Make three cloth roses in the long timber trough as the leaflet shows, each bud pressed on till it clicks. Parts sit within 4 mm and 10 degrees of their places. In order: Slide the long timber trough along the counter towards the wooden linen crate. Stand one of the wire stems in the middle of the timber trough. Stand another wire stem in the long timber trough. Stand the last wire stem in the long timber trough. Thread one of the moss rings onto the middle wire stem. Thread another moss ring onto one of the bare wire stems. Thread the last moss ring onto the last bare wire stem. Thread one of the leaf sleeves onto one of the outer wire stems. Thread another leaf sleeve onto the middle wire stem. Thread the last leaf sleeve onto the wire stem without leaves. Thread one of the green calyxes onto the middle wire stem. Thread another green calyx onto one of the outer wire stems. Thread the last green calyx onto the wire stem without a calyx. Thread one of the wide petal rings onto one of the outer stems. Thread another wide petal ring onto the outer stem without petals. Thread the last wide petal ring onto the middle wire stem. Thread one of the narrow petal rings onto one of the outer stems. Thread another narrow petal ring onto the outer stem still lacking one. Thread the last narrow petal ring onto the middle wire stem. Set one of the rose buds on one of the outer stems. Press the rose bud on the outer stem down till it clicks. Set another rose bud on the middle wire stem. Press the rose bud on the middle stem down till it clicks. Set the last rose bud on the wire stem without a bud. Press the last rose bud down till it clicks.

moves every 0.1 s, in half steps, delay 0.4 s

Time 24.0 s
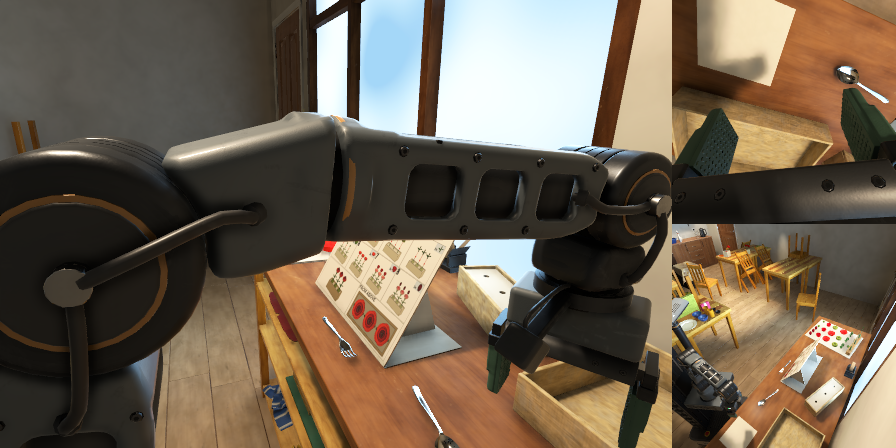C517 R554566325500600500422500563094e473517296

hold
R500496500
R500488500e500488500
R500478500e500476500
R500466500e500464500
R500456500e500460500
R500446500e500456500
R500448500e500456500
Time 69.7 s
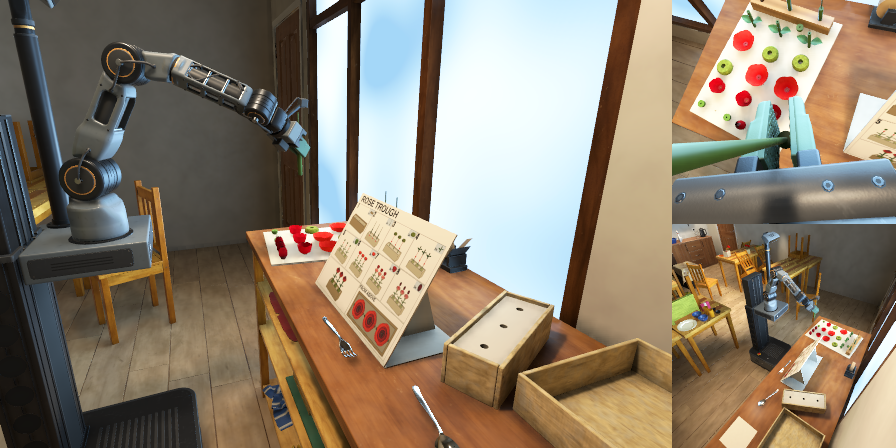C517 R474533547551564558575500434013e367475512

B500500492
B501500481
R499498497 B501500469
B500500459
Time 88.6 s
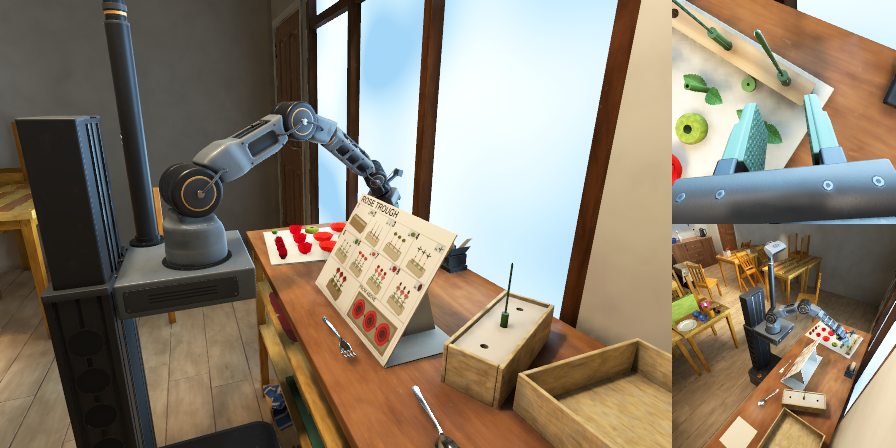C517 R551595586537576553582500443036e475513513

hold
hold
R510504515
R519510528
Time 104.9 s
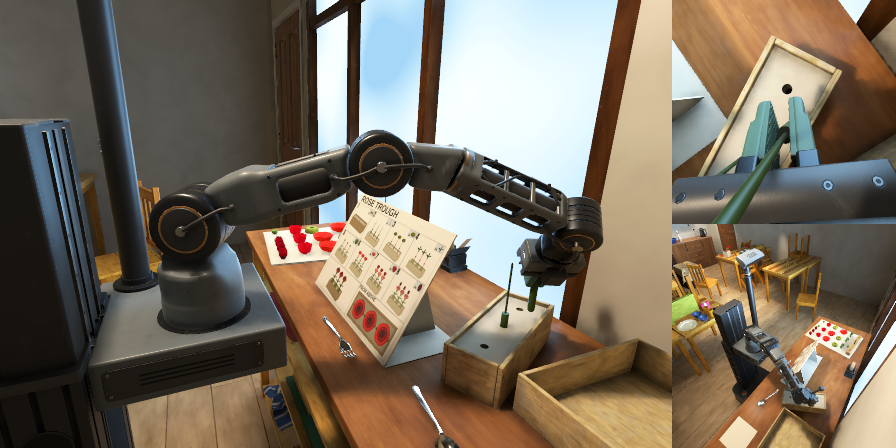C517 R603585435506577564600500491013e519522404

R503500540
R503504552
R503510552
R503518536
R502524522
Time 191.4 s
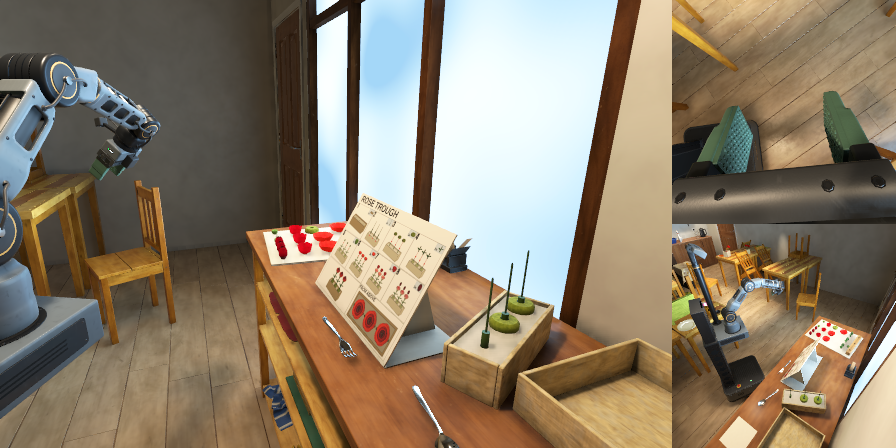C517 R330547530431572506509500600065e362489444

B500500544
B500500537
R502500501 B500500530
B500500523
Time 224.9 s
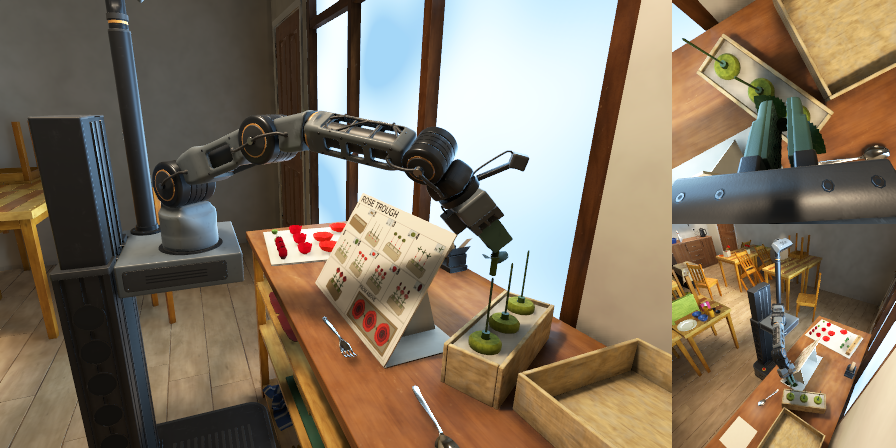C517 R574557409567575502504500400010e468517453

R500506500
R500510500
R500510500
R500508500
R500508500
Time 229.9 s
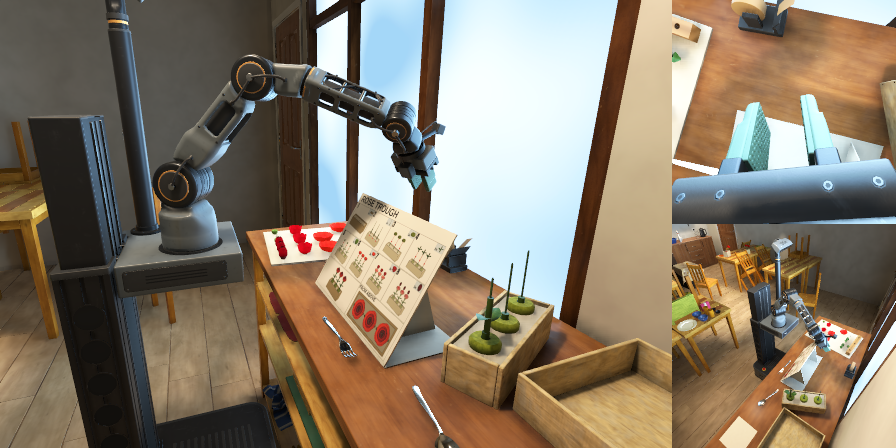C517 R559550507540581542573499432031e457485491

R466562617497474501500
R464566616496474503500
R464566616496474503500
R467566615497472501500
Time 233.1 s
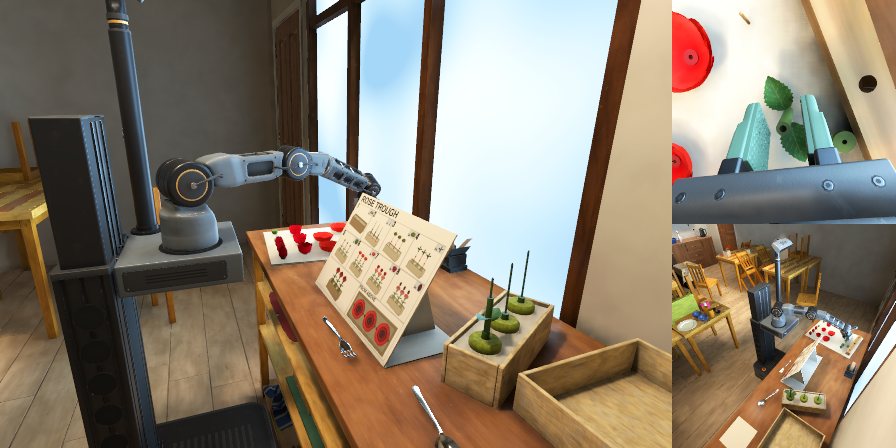C517 R530611618500587550600500500031e468540542

hold
hold
hold
hold
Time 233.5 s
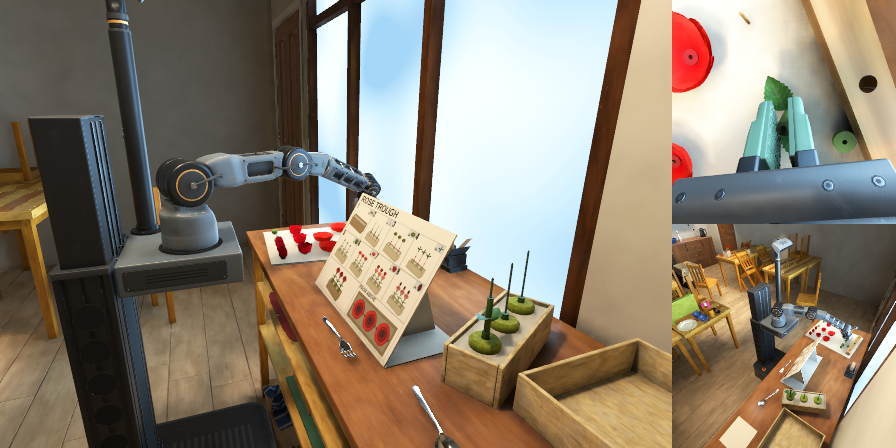C517 R530611618500587550600500500010e468540542

R500476500
R501452498
R503434490
R503432477500504500500
R507426454500508500500
R509424433500512500500
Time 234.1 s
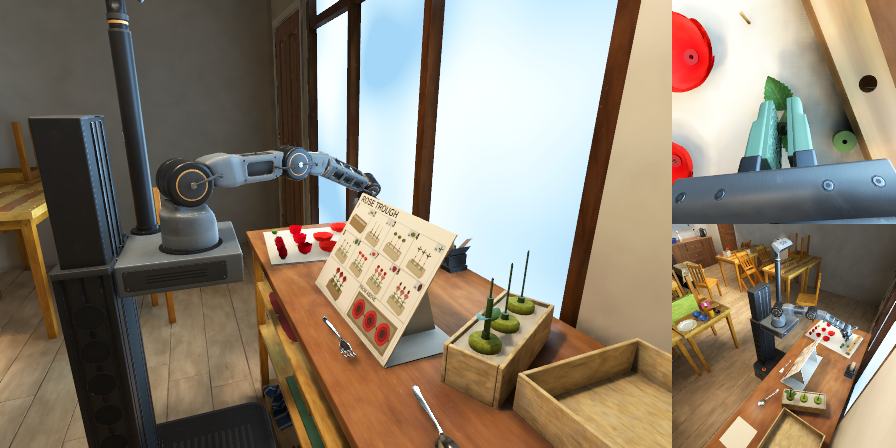C517 R531608618500587550600500499009e468536542

R513426417500514500500
R514430411498516499500
R513430411497516501500
R513430411499516502500
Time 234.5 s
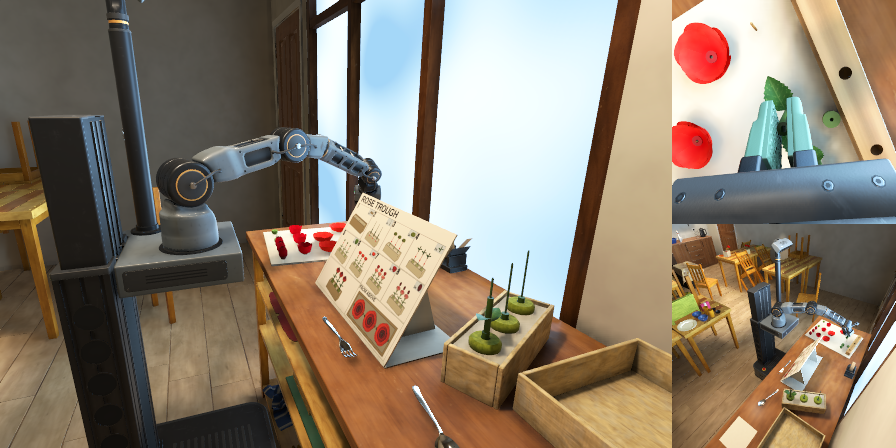C517 R532593611503586550600500495009e466519536

R514432409499516502500
R517434408500518500500
R516432410500518500500
R516432410499516502500
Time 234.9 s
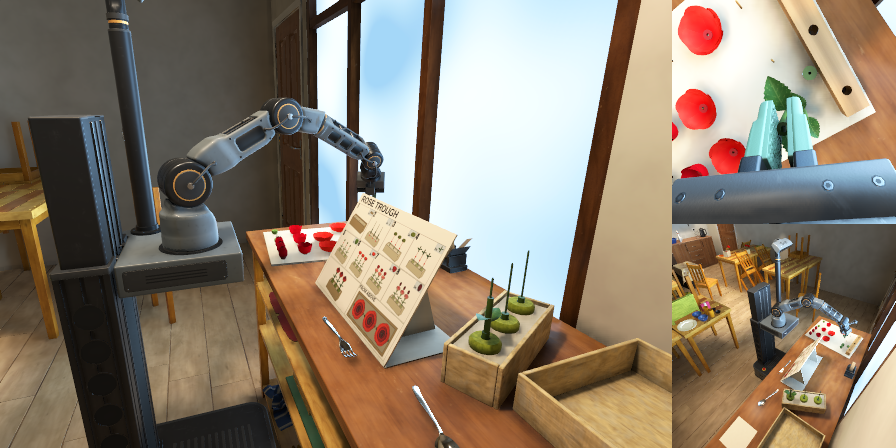C517 R535578593508587549599499484009e463501526

R516432410497516501500
R516434410498516499500
R516432410500516500500
R514432409500516500500
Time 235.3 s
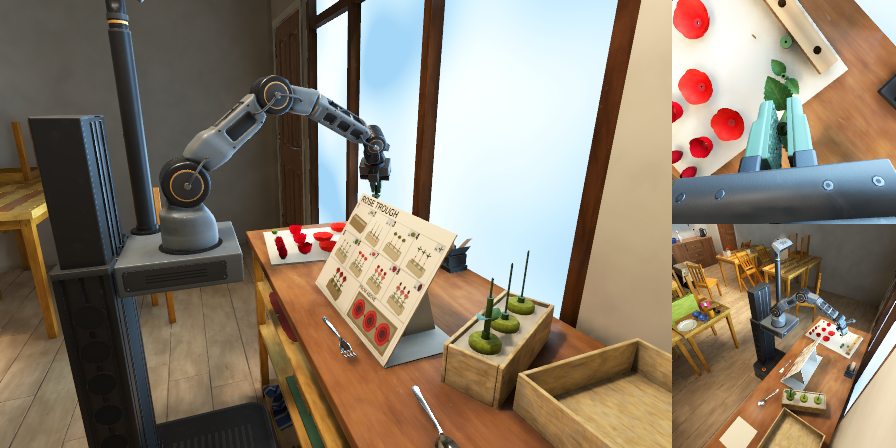C517 R538564575514586549596500472009e458490515

R515434411499516502500
R514438418499516502500
R513450435500512500500
R509464455500508500500
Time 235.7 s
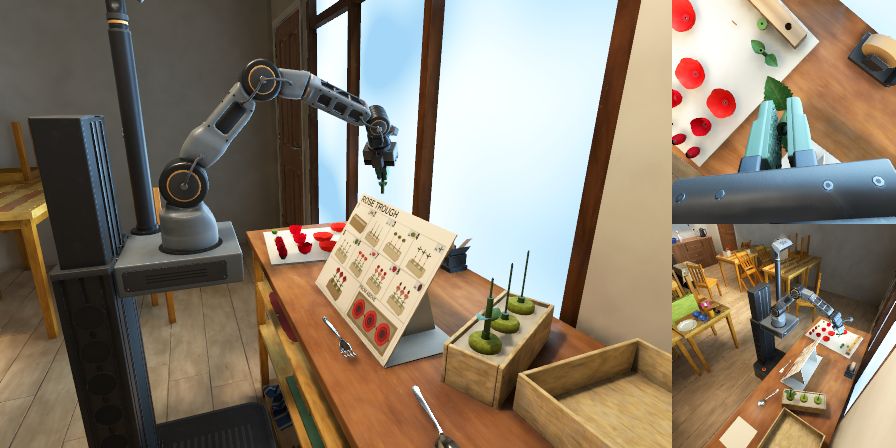C517 R541550556520586546592500461009e452483506

R504482478
hold
hold
hold
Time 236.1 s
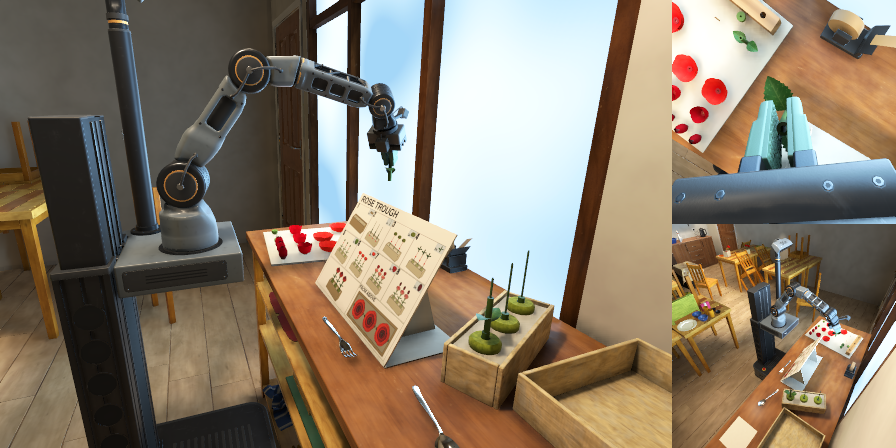C517 R544538540524586544588500452009e449480501

hold
hold
B494500500
B483500500
B469500500
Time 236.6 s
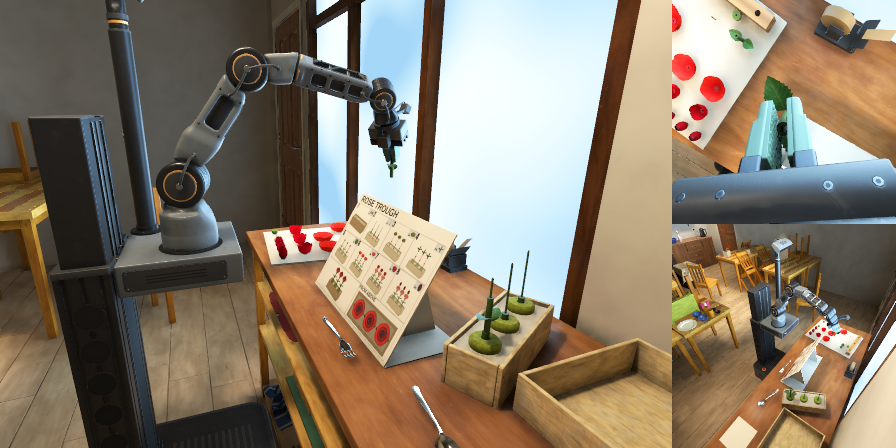C517 R544536538524587544587500451009e449480500

R495496497501502498500 B458500500
B448500500
B441500500
B435500501
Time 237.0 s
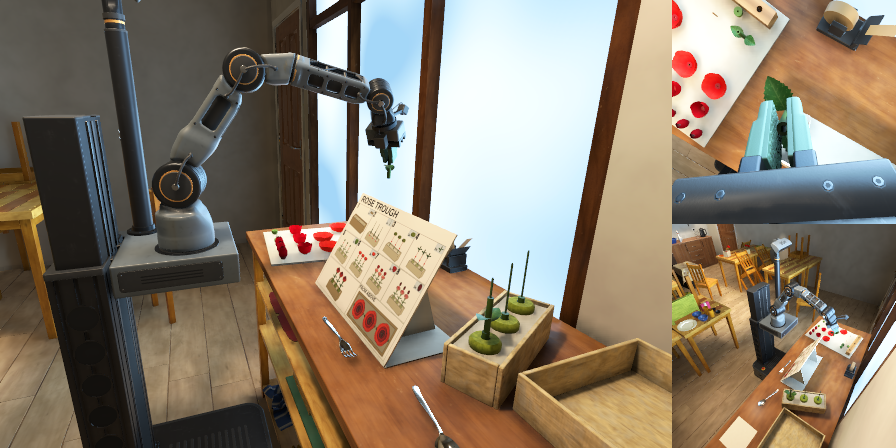C517 R539537536524587544587500451009e443480498

B433500501
B432500501
B436500500
B442500500
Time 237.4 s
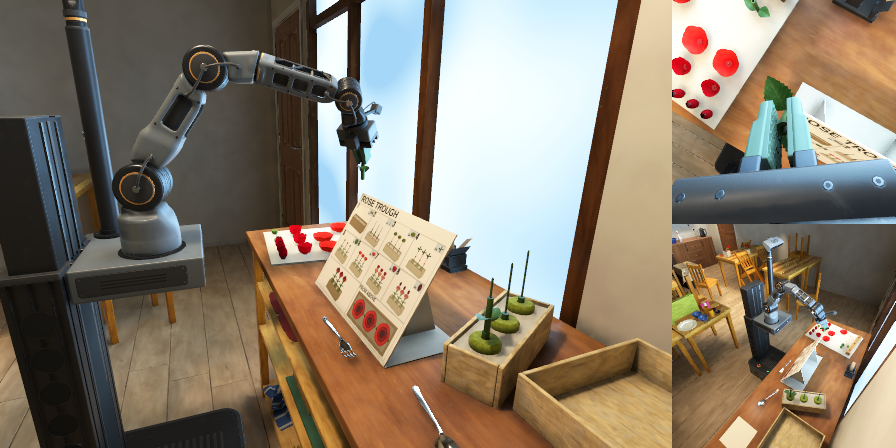C517 R519536529525586544587500450009e427480493

B449500500
B458500500
B470500500
B483500500
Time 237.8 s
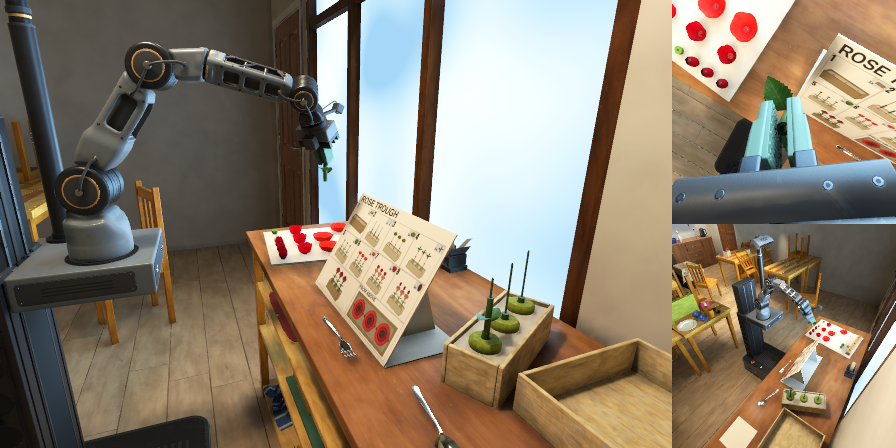C517 R493536520525586544587500451009e401480483

B494500498
B500500491
B501500480
B500500467
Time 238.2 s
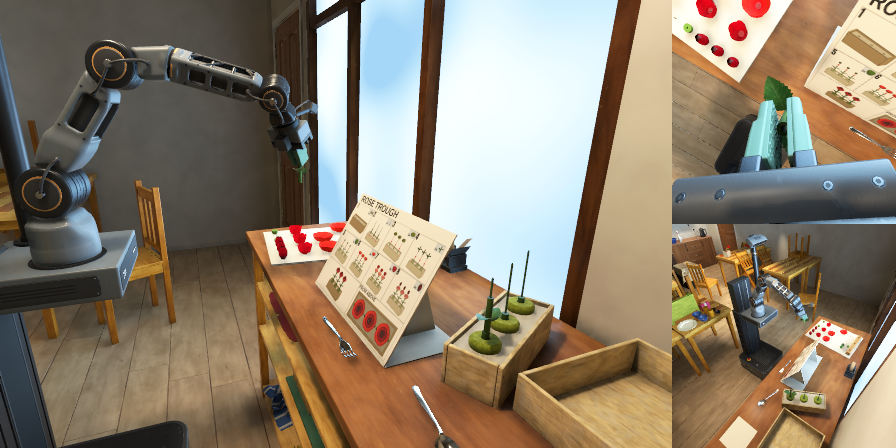C517 R478536515525586544587500451009e383480477

R499498497 B500500456
B500500446
R501500496 B500500437
B500500430
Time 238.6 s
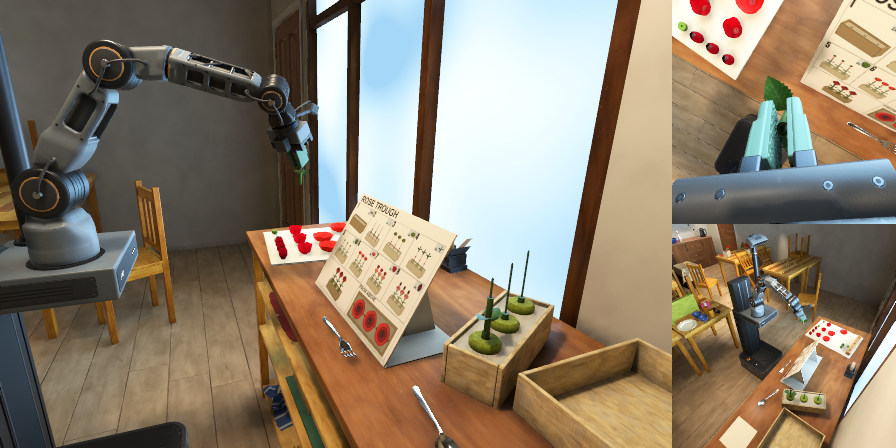C517 R480536507527586542584500446009e383480474

B500500425
B500500421
B500500418
B500500417
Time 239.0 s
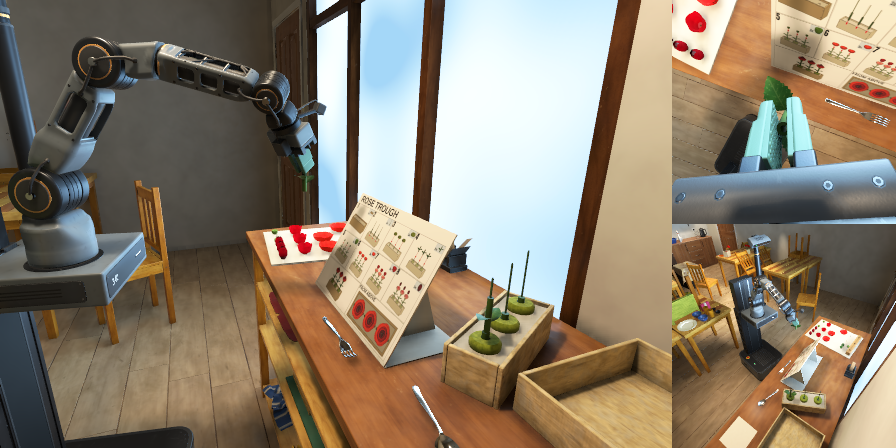C517 R485536479534586537574500433009e384480464

R500500498 B500500418
B500500421
R500500500 B500500425
B500500430
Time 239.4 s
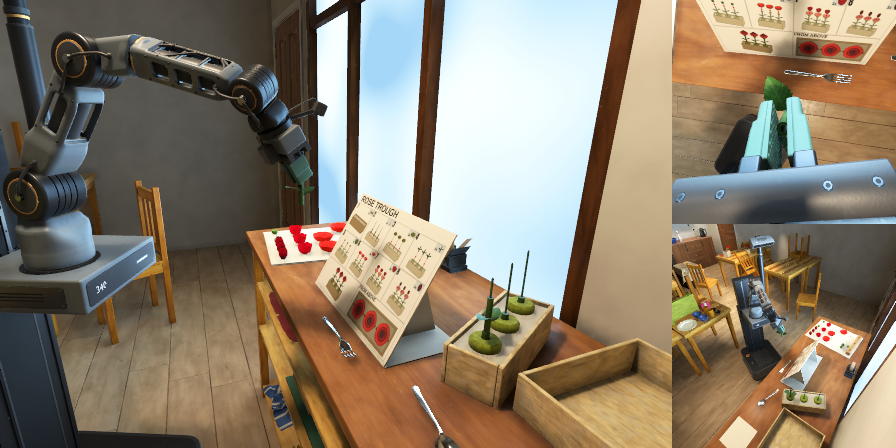C517 R485536442542586528556500417009e383480450

B500500439
R500500502 B500500448
B500500458
B500500469
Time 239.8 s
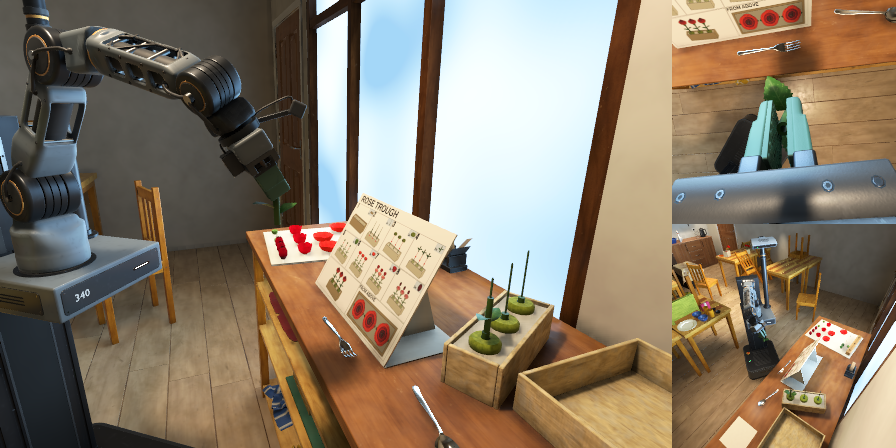C517 R476536408547586519537500407009e378480439

R501500502 B500500480
B501500492
R501498504 B509500498
B524500501
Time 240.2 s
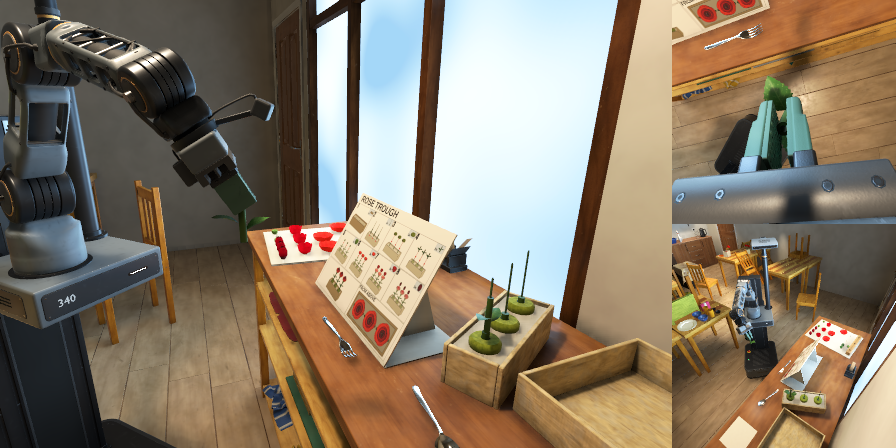C517 R468536389549586512525500403009e375480432

B540500500
B550500500
B553500500
B549500500
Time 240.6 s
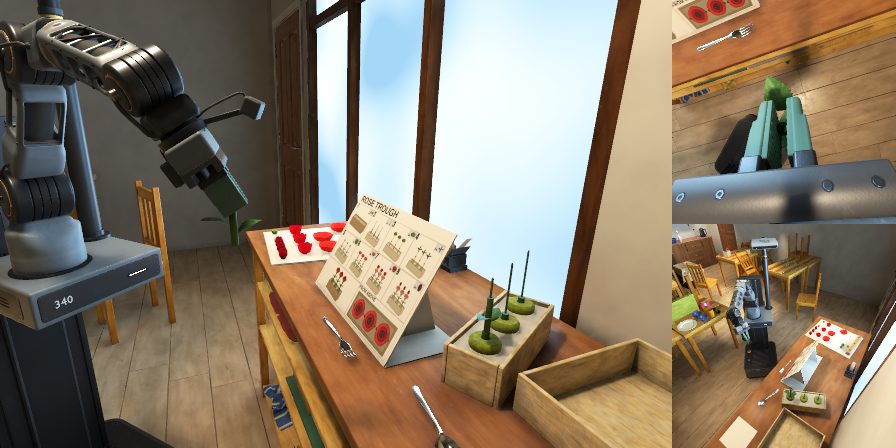C517 R470536386549586511523500403009e378480430

B540500500
B524500500
B510500502
B505500508
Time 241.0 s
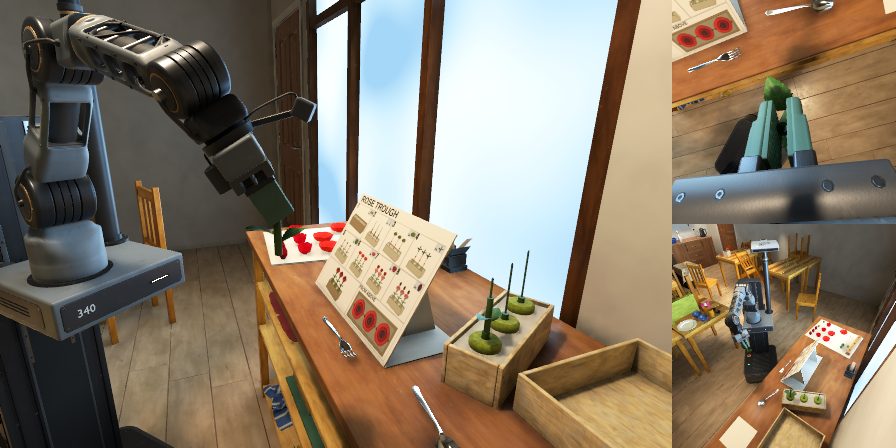C517 R489536376549586512523500403009e396480420

B508500520
R504504501 B514501532
B520501543
B525501552
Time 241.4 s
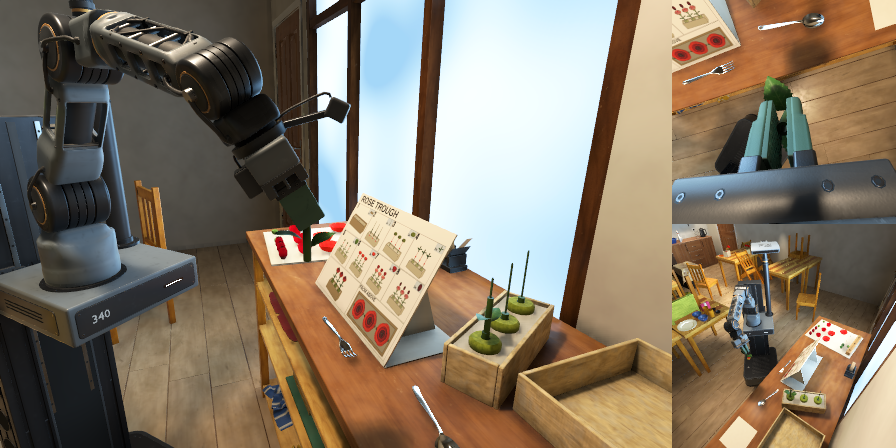C517 R495536374549586512524500403009e403480417

R502500501 B528502560
B531502569
R501498504498498500500 B535503574
B537503577
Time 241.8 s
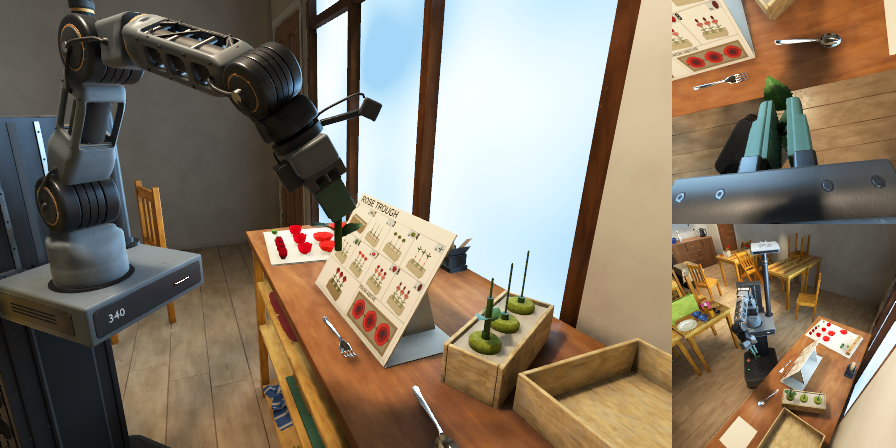C517 R510536388547586517535500406009e413480420

B538503580
B539503581
B539503581
B538503580
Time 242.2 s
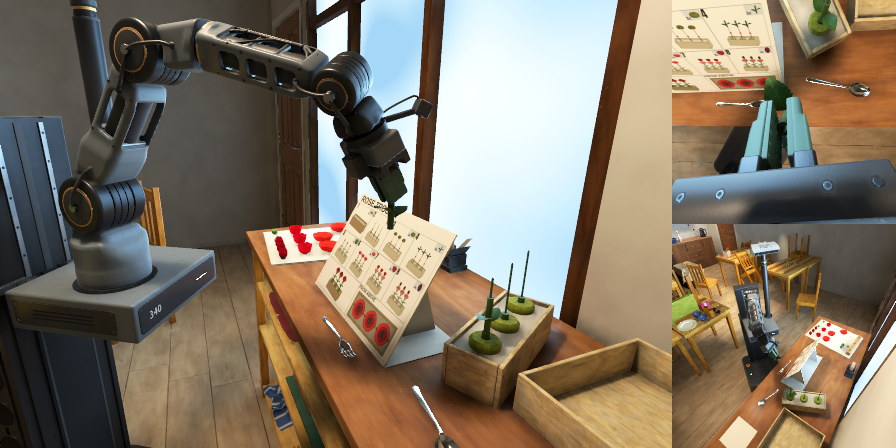C517 R533536417542587527555499416009e431480428

B536503575
B533503570
B530502563
B526502555
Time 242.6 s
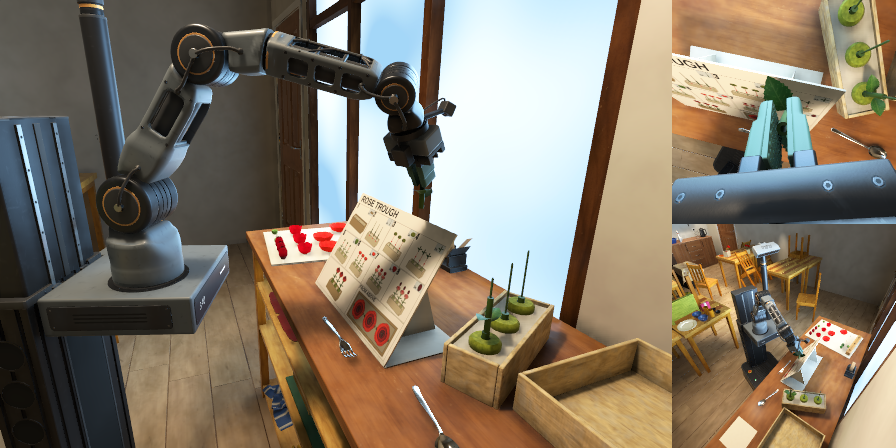C517 R551536455535587536573499431009e449480441

R499500497 B522502545
B518501537
B513501525
R501500498 B507501515
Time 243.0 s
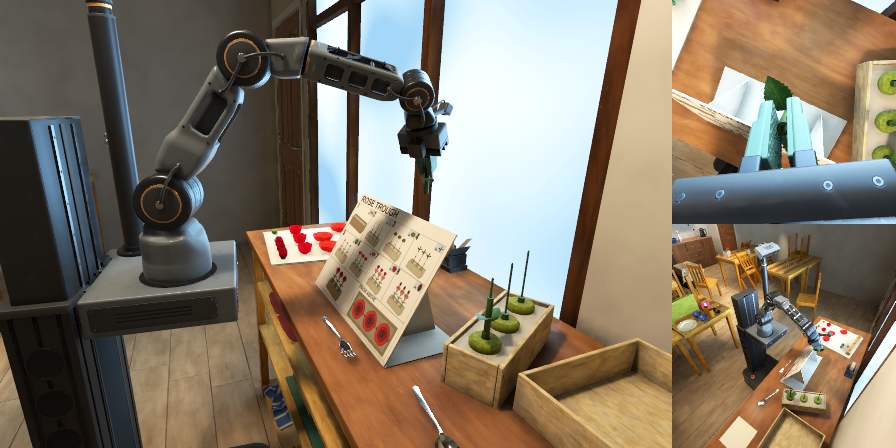C517 R558536487527587542584499446009e461480454

R500498496502502501500
B503501502
R501500498500500500500 B504501501
hold
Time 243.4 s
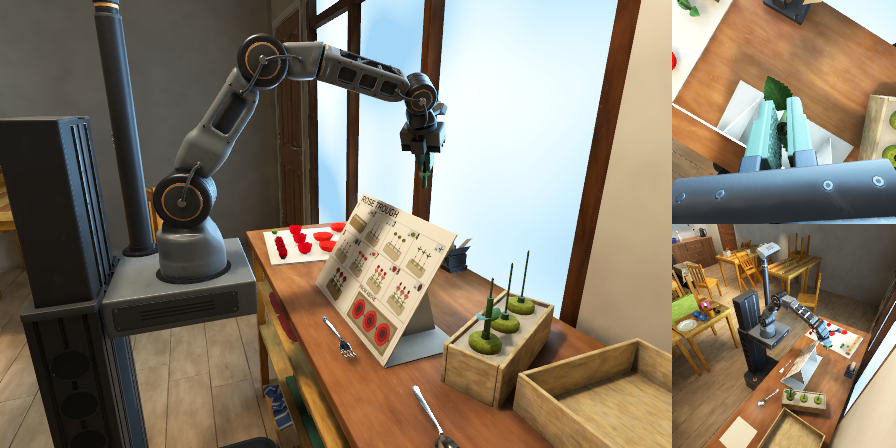C517 R560536501524587544588499453009e466480461

hold
R496496498
hold
hold
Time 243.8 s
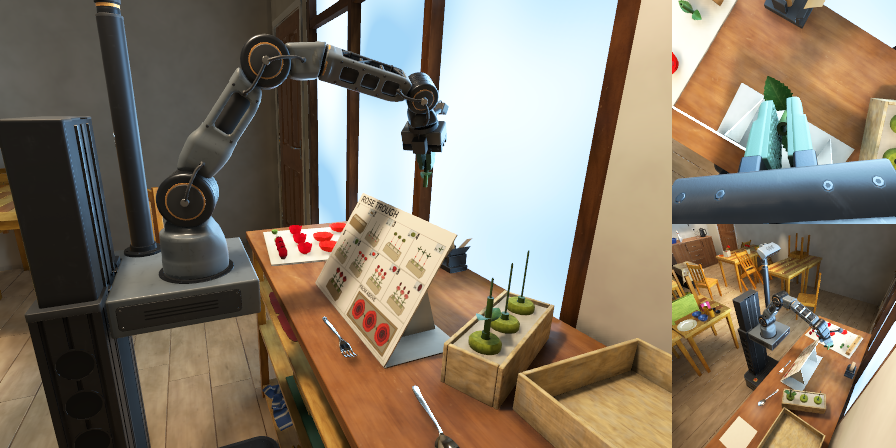C517 R562537501524587544588500453009e467480461

R507504479500504500500 B500500500
R516510454500510500500
R525518427500516500500
R532524410500520500500
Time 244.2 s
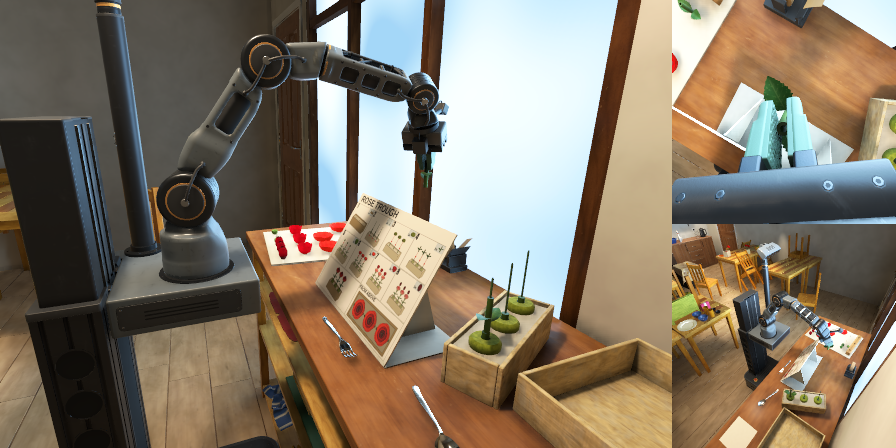C517 R561536501524587544588500453009e467480461

R534524402500520500500
R535524401500520500500
R535524401500522500500
R535524401498522499500
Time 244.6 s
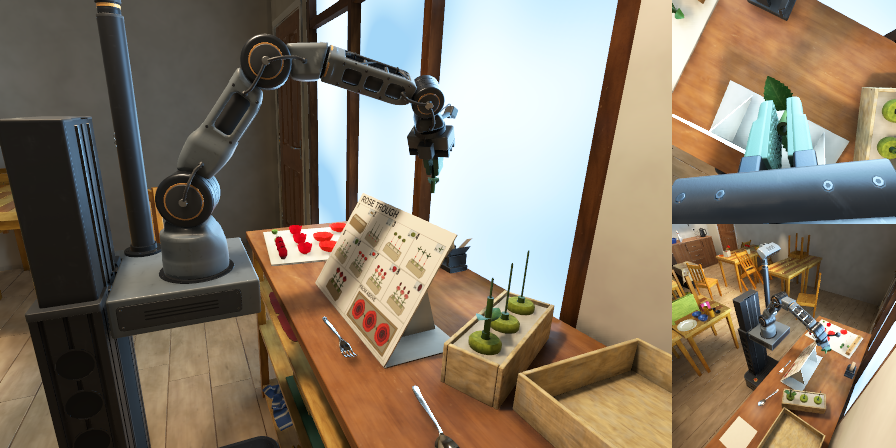C517 R566540488528586542583500444009e468480457

R533524400498522499500
R533526400500522500500
R535526401500522500500
R534526402500520500500
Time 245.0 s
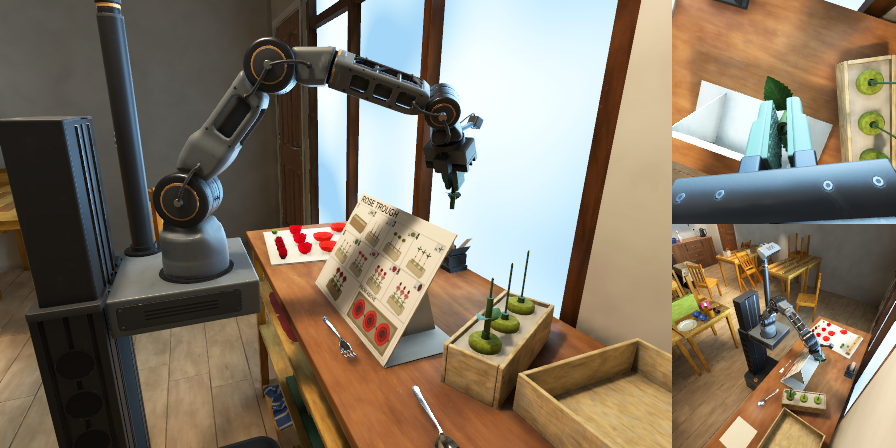C517 R573545467534586537574500432009e473483451

R532526406498520499500
R529528416498518499500
R522528437500514500500
R514526460500510500500
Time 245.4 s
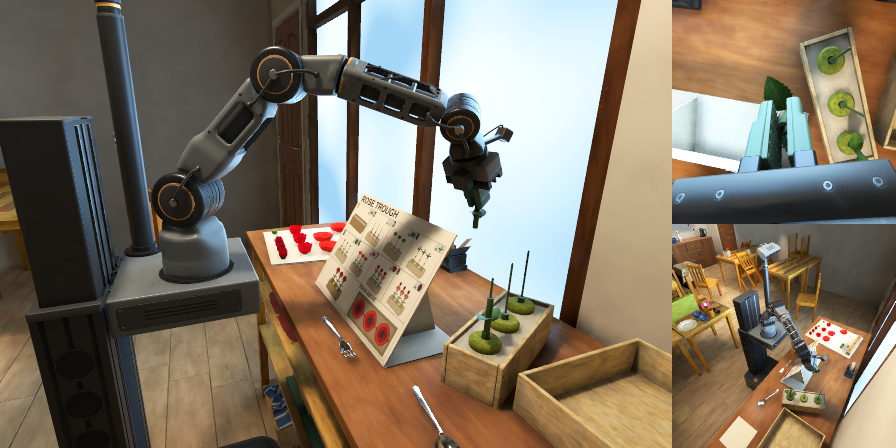C517 R580550446539586532563500422009e478489443

R505514482
R500504496
hold
hold
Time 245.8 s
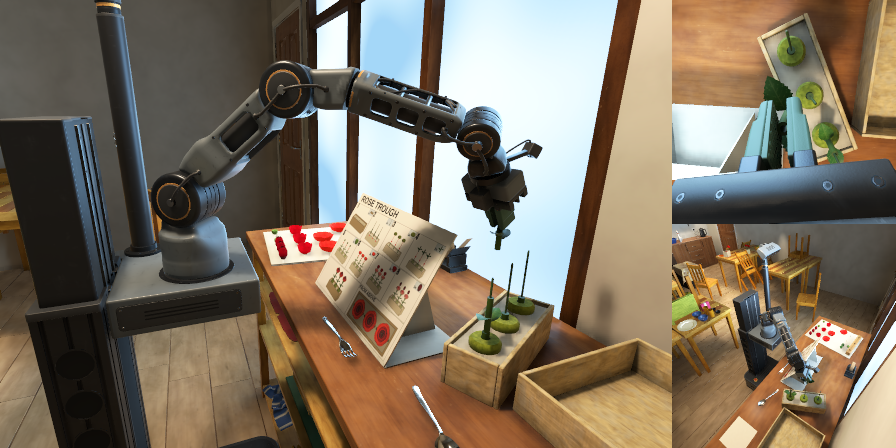C517 R585556432542587527554500416009e483495438

R513500489
R523500478
R524506476
R517510482
hold
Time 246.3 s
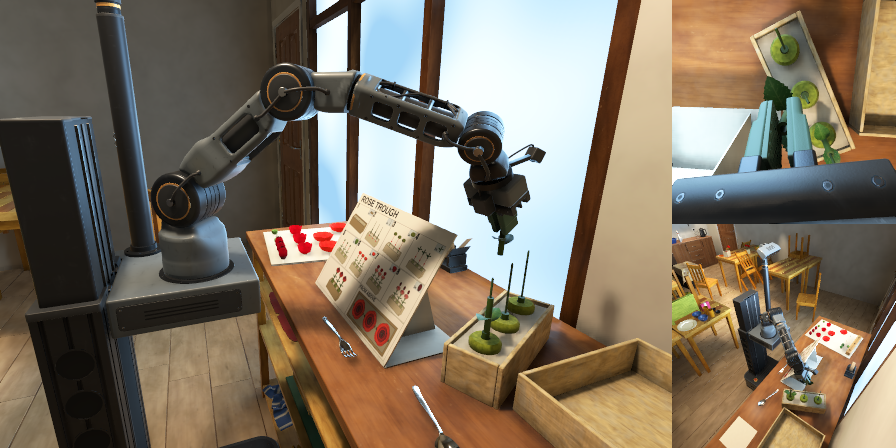C517 R585556431542587527554500416009e484496437

R504502497
hold
R500500500
hold
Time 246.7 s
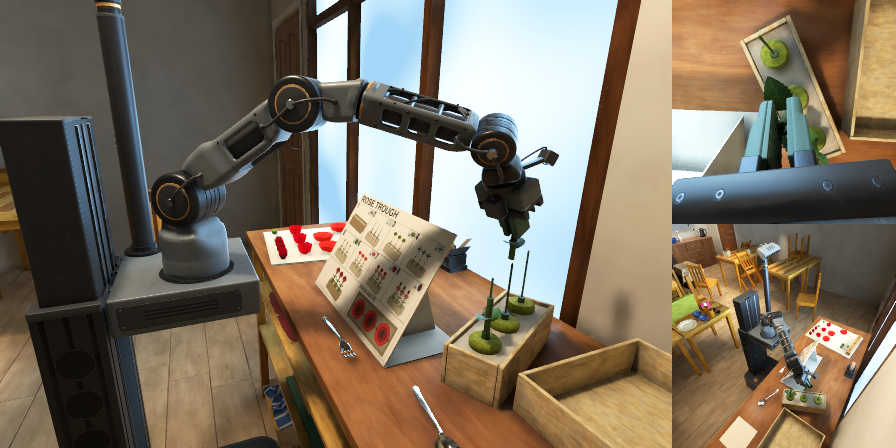C517 R589558427542587527554500416009e487501435

R500504500
R500506500
R499510502
R499508502
R500508500
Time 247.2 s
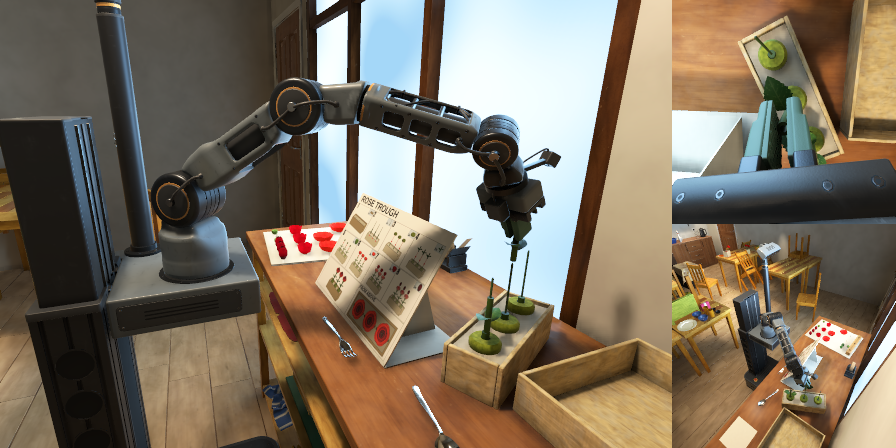C517 R589558427542587527554500416009e487501435

R500508500
R500506500
hold
hold
